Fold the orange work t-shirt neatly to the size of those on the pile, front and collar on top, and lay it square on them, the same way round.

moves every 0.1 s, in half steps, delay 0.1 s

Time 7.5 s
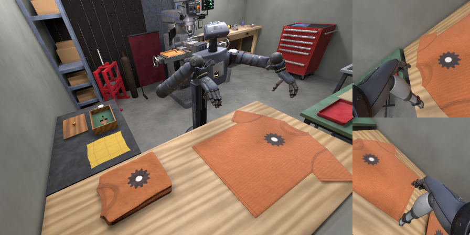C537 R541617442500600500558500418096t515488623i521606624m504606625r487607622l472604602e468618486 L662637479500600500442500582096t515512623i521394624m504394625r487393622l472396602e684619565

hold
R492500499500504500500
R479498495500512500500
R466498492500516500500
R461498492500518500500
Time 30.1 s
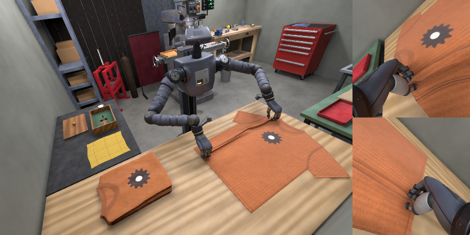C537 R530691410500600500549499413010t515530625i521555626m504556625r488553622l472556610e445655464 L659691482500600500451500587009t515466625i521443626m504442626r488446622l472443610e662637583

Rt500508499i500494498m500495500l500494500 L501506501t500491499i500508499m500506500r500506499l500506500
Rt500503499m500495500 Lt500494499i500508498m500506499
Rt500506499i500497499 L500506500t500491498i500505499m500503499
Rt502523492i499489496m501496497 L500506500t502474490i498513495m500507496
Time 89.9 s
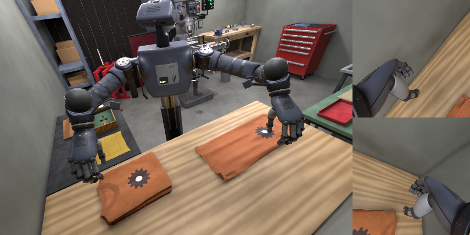C537 R438602325500600500519500402045t515517624i521577626m504577625r487577622l473579610e381593402 L583602354500600500481500598045t515483624i521423625m504423626r487423622l473421609e605586442

B500500585
L501500501 B500500585
B500500585
B500500585
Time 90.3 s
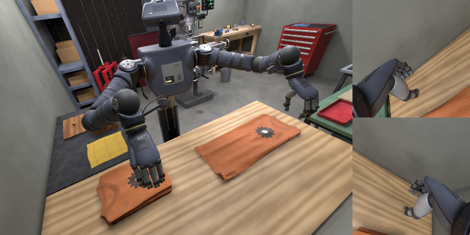C537 R483602321500600500544500410045t515517624i521577626m504577625r487577622l473579610e408593380 L616602386500600500456500590045t515483624i521423625m504423626r487423622l473421609e614586477

L499498501 B500500584
B500500582
B500500580
B500500578
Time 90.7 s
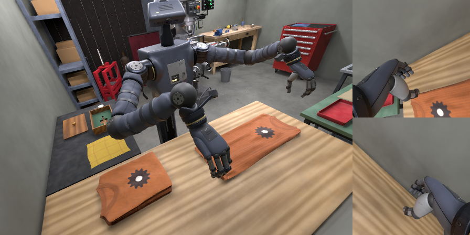C537 R532602329500600500567500426045t515517624i521577626m504577625r487577622l473579610e447593364 L641602430500600500432500574045t515483624i521423625m504423626r487423622l473421609e612586521

B500500576
B500500573
B500500570
B500500567
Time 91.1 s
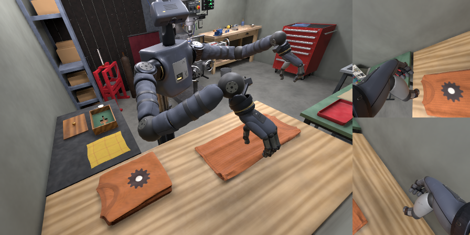C537 R564602343500600500581500441045t515517624i521577626m504577625r487577622l473579610e470593360 L651602463500600500419500559045t515483624i521423625m504423626r487423622l473421609e606586544

B500500563
R499500499 L499500499 B500500559
B500500555
B500500550
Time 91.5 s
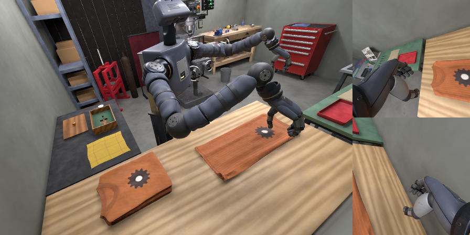C537 R591602362500600500591500457045t515517624i521577626m504577625r487577622l473579610e496593361 L653602497500600500409500542045t515483624i521423625m504423626r487423622l473421609e594586568

B500500545
L499498499 B500500540
B500500536
R497500497 B500500530
